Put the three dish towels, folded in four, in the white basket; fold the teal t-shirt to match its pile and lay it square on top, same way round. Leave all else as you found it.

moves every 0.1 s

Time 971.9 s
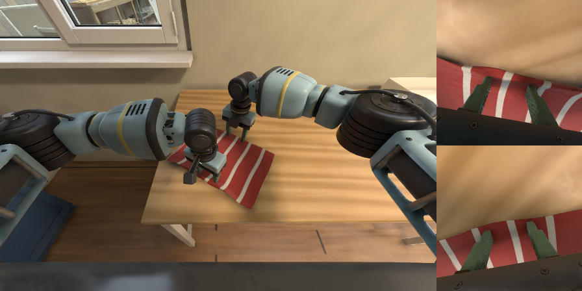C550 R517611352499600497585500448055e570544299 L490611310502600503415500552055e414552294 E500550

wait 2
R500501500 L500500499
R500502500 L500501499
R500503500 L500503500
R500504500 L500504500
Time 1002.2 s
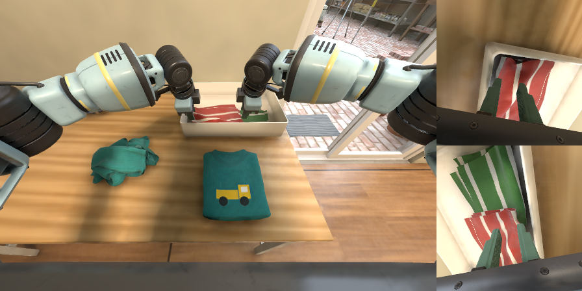C550 R524589364496594534502534406026e585533296 L472589363503594534498466594026e412541294 E500550

R502494496498500500503 L498495496499500501503
R504488492497500499507 L495489492497500501507
R507481489496500499500 L492482489495500501500
R509477486494500499504 L490477487494500502505
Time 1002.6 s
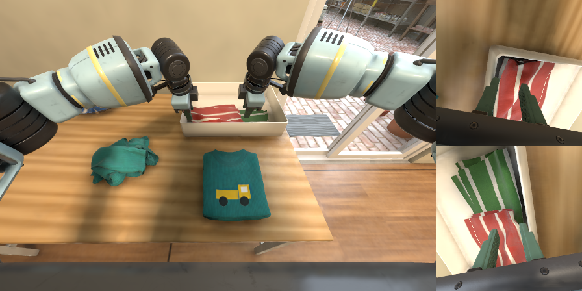C550 R526585361497595531502531405033e587530295 L471585360502595530498470595033e411539294 E500550

R510475485493500498500 L490475485494500502500
R510476486494501498503 L491476485494500502500
R508481488495501499500e504487496 L492481488495500502500e496486497
R506486491496500499500 L494486491496499501500
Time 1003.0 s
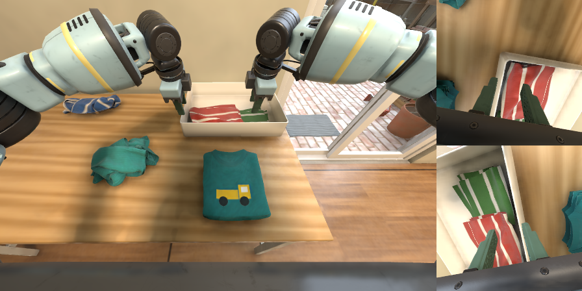C550 R530574355499597522502522403040e589525293 L467575354500597523499477597038e409533292 E500550

R503493495 L496493495
L499498499500500500503
hold
hold
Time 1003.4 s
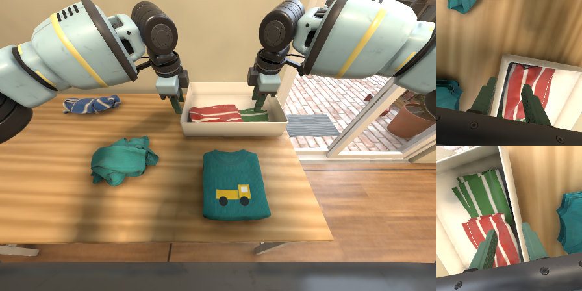C550 R531573353500598520502520402040e589523293 L466573352499598521498479598041e408532292 E500550

hold
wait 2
B500502500
B500504500
B500506500
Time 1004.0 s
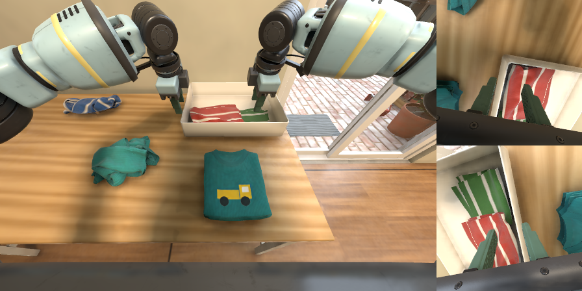C550 R531573353500598520502520402040e590523293 L466573352499598521498479598041e408532292 E500550

B500508500
B500511500
B500513500
B500515501
